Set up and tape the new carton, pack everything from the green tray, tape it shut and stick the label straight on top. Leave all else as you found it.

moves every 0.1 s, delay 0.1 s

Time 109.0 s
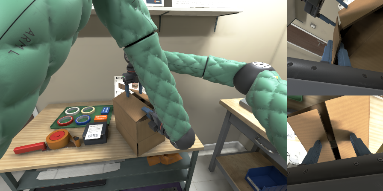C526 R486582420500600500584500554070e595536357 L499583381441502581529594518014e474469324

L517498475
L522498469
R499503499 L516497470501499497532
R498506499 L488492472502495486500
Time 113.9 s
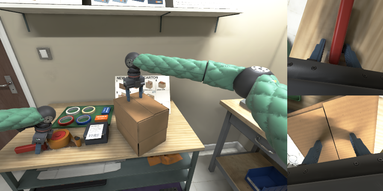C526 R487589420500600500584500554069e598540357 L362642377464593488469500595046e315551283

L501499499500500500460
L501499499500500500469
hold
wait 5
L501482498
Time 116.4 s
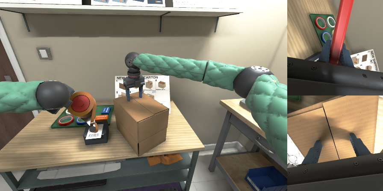C526 R487589421500600500584500554069e597540357 L412569382459548578551441563022e320530288

L558467508509511504500e530474537
L560471506510512504500e532476537
L563474505510513504500e534478537
L563476504510513504500e536480536
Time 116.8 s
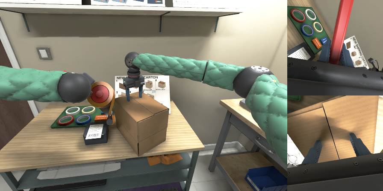C526 R487589420500600500584500554069e597540357 L436556387470534589564438546022e333517304

L563477503510513504500e538482534
L563479502510513504500e538484532
L562481501510514505500e538486530
L560485498512516506500e533491527
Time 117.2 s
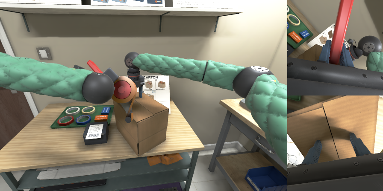C526 R487589420500600500584500554069e596540357 L462547388485519597575438524022e349508318

L557490495514519506500e526498522
L554497492517523507500e518507518
L552502489520526509500e512513516
L550506485522527510500e508517516
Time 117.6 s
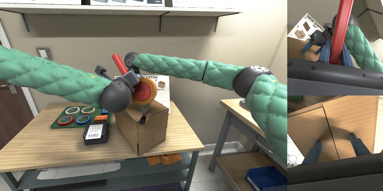C526 R486589420500600500584500554069e596540357 L486543387510499599582444491022e361504327

L549508482522528510500e508519515
L548510481521528509500e506520515
L548511480521528510500e509520515
L548512479522528510500e510519516
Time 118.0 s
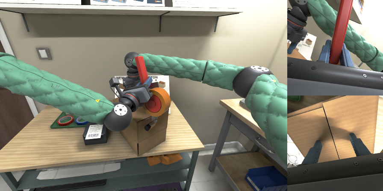C526 R486589420500600500584500554069e596540357 L507546380548474584576465445022e365510333

L544512480521526510500e511515514
L527508487513516507500
L510503495505506503500
hold
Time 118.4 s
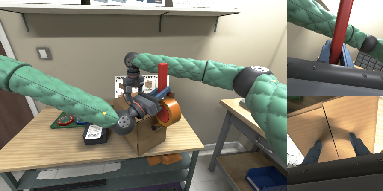C526 R486589420500600500584500554069e596540357 L523551373576463554555492417022e370514338

hold
hold
hold
hold
L502498500500500499500
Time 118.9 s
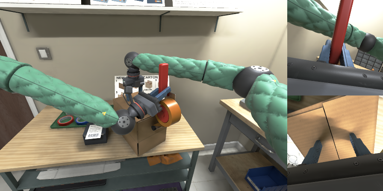C526 R486589420500600500584500554069e596540357 L523551373576463553554493416022e370514338

L499498504
L497498507
L495498507
L496498505
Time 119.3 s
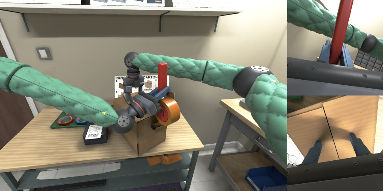C526 R486589420500600500584500554069e596540357 L523551374576462553554493416022e369515337

L498498504
L499498503
L500498502
hold
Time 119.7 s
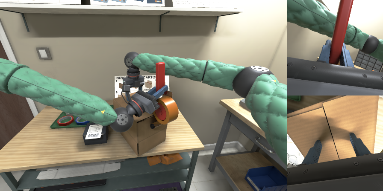C526 R486589420500600500584500554069e596540357 L521551377576462553554491417022e367516337

hold
hold
L501495500
L501491500e501496499
L501488499e501493498
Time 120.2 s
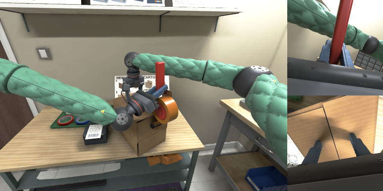C526 R486589420500600500584500554069e596540357 L521550377576462554554490417022e367516337

L501486499e500493497
L501484499e499493497
L501484499e499494497
L501484500e500494497
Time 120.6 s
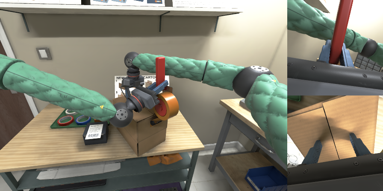C526 R486589420500600500584500554069e596540357 L521545377576462553554491416022e366513335

L501485500
L499485502501500501500
L497487505500500500500
L496489507
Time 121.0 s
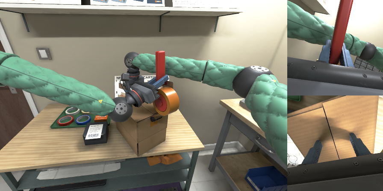C526 R486589420500600500584500554069e596540357 L521540377576463554554489417022e365510333

L495490508501500500500
L495493509501500500500
L494496510500500500500e496503498
L493497510
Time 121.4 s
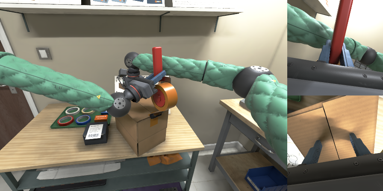C526 R486589420500600500584500554069e596540357 L518537381575463555554484417022e363510331

L493498510502499502500
L496499507
L499499504
L500499502505500503500
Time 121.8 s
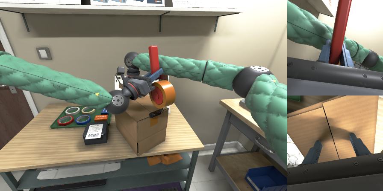C526 R486589421500600500585500553070e596540357 L516537384573463557554481418022e361510330

hold
hold
L499501502
L498501504
L496501507
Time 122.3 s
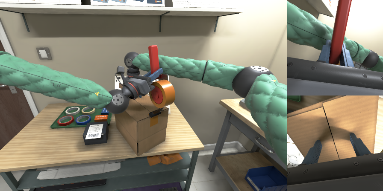C526 R486589421500600500585500553070e596540358 L516536385574463557554481418022e361510330

R502502499499500500460 L495501509
R504496499498500502460 L495501508
R509489500496500506460 L497503505
R520487502491500513460
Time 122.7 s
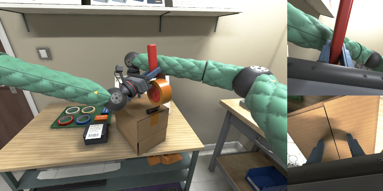C526 R487588421499600499584501554044e597540357 L514536388574463556554485417022e359511329

R530489503487500520473e531529494
R535493505484499524500e535536491
R532494504485499524500e527537493
R522502503489500517500
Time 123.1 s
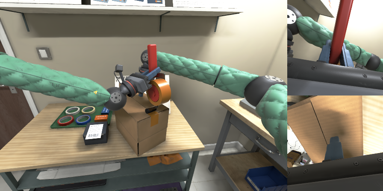C526 R497585422475595483580531551000e610549354 L514536388575463555554486417022e359511328

R512509501493500510500 L498502499
R504511500497500505500 L496502502
R501509499 L494502506e499507503
L491502512499500499500e497509502
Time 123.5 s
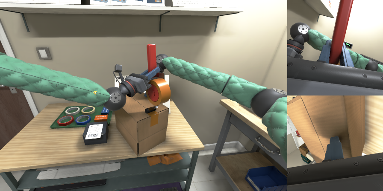C526 R503587423458586472573550547000e616559351 L513536389574463555554486417022e358511328

R501504498500500499500 L488502517498500498500e493511501
L486502520497500498500e493514501
L485503522496500498500e493515501
L482503527494500497500e493517501
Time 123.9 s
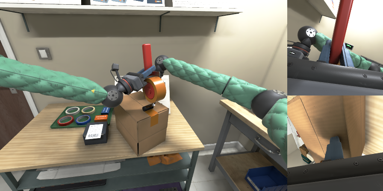C526 R503588423458586472572551547000e617560351 L509536396574463556554482418022e356514327

L478504534492500495500e492519501
L476504536491500494500e493521502
L476505536492500494500e493520502
L475506537492500494500e494520503
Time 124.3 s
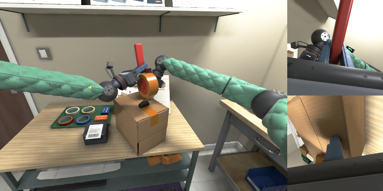C526 R503588423457586472572551547000e617560351 L500536409571464560552469420022e351519325

L476507537491500495500e496519504
L476508536491499495500e497518504
L476508536492499495500e497518504
L476509536492500494500e499520506
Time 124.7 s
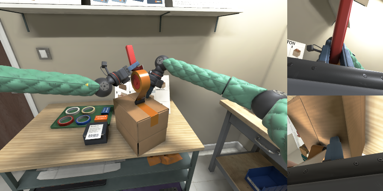C526 R503588423457586472572551547000e617560351 L490539424568467565548453426022e348525325

L477510535492500495500e500520507
L477510535492500495500e502518508
L478511534493500495500e503516508
L477511534493500495500
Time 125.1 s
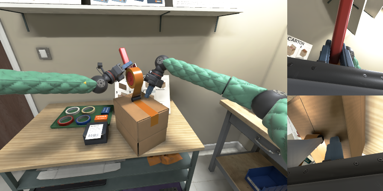C526 R503588423458586472572551547000e617560351 L480542439565470570543439434022e347530325

L478512534493499496500
L477512533493499496500
L478514533492500496500e507518511
L478514532493500496500e508519512
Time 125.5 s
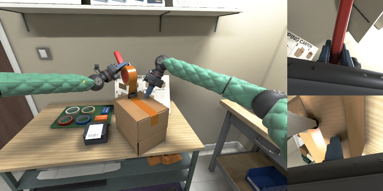C526 R503588423458586472572551547000e617560351 L471547454562474574537426443022e347536327

L481513529494500496500e509517512
L488509518497499498500e508516511
L497504506e507509508
R501503498
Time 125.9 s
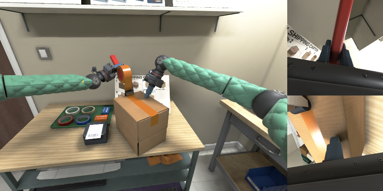C526 R504588423458586472572551547000e617560351 L463552466561479577530417453022e348541328

hold
L502500499
L500498501
L498496504
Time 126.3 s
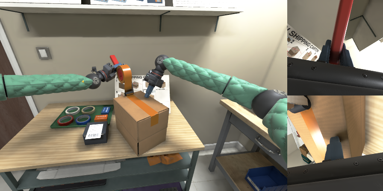C526 R503588423458586472572551547000e617560351 L462552466560479577531417453022e348540329

L497495505
L497495505
L497497506
L497500507
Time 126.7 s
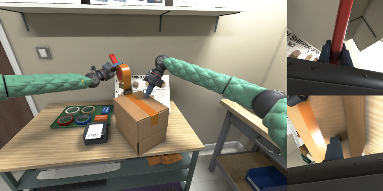C526 R503588423458586472572551547000e617560351 L461551469561478577532419451022e348541329

L497504507
L497506505
L499506502
L500506499499500499500
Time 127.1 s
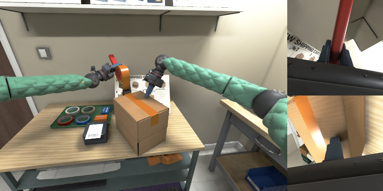C526 R503588423458586472572551547000e617560350 L459553472561478576532419450022e349544330

L502505497
L503502496
L505499495
L505498494e506499505
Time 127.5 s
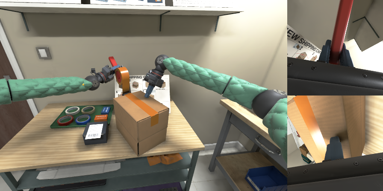C526 R504588423458586472572551547000e617560350 L459556472561478576532419450022e349545330

L505498494e506499505
Le506503506
hold
hold
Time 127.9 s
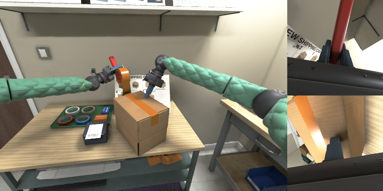C526 R504588422458586472572551547000e618560350 L459556471561477576534421449022e349544330

L502501498
L502503498
L502508498
L503511498
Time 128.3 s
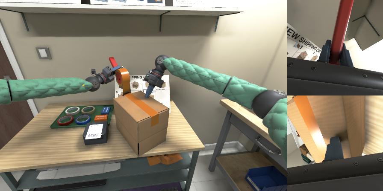C526 R504588422458586472572551547000e617560350 L459557471561477576533420450022e349545330

L503513498
L503513498
L502514497e507508507
L503511496
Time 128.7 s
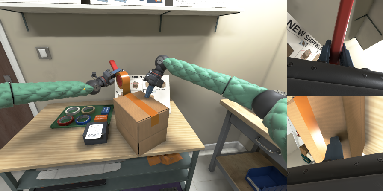C526 R504588422458586472572551547000e617560350 L459563471561477576533420450022e349548331

L507499491503501502500
L512488484508501505500
L512482482509500506500
L512485483508500505500
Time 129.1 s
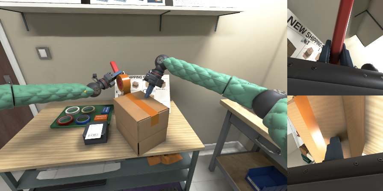C526 R504587422458586472572551547000e617560350 L461564468562474574537426444022e349548330

L511487485507501505500
L510490487506501504500
L507493491
hold
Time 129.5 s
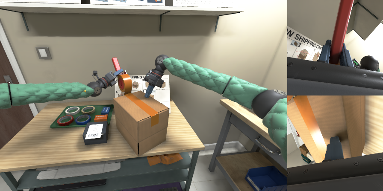C526 R504588422458586472572551547000e617560351 L465559463564470571543438435022e348547330

L503498497498501498500
hold
hold
L495494508e508498507
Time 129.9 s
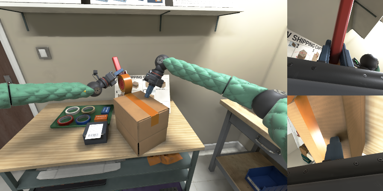C526 R504588422458586472572551547000e617560350 L465558462565470570544440433022e348547329

L485491516497500497500e508498507
L467494509497495494500e496505497
L454504493496490490500e483516486
L442508482496487486500e473520475
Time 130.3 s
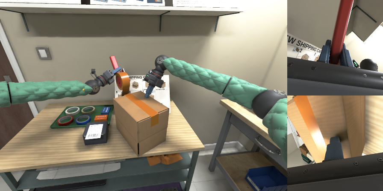C526 R503588422458586472572551547000e617560350 L458557466562469572543436436022e346547328

L441510478496487485500e475519475
L440512477496486485500e477517475
L442513476495486485500e479515475
L443513475493484486500e480511474
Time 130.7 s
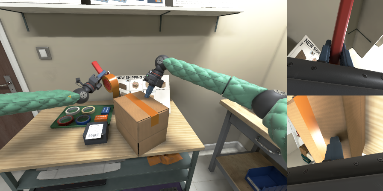C526 R504588423458586472572551547000e618560351 L434562458541463584540425448022e334553315

L444515473490481487500e481506473
L444516470488478487500e483503474
L445519468486477486500e484502474
L447519467486477487500e486501476
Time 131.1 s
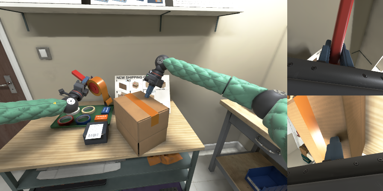C526 R504588423458586472572551547000e618560351 L409569447510470595536412469022e324555301

L447521465485477487500e489501479
L448524463482477488500e489499478
L451527462479479489500e490498478
L455530460476480489500e491498479
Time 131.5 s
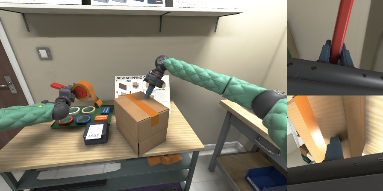C526 R504588423458586472572551547000e618560351 L386580433475493596525403500022e317556289

L458531459473481490500e493497482
L461532458472481490500e494497485
L465534458472482490500e496497489
L473535458471484490500
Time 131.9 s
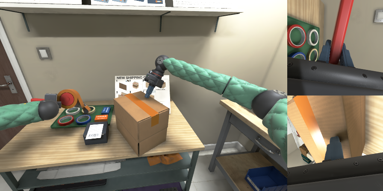C526 R504588423458586472572551547000e618560351 L368594416451532581508409540022e313555278

L482536459469487489500
L492536462468491488500
L499536463468494487500
L504536463468495487500
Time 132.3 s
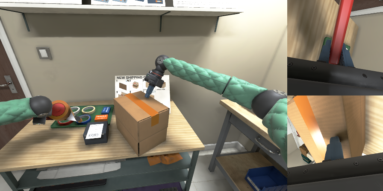C526 R504588423458586472572551547000e618560351 L359610399445568548486436575022e311554274

L506536463468495487500e505500515
L507535464468495487500e507498519
L507534467470495488500
L506533478480496492500
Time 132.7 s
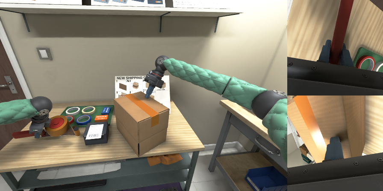C526 R504588423458586472572551547000e618560351 L360627384457590507473481594022e312555277

L504531490491498495500
L502523497
L501515498501500499524
L501506499502500500500
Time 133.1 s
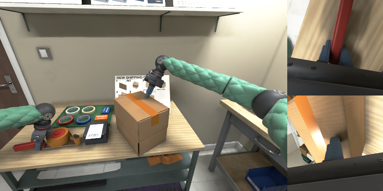C526 R504588423458586472572551547000e618560351 L361640377464592487469501595022e314557281

L501500500
hold
hold
hold
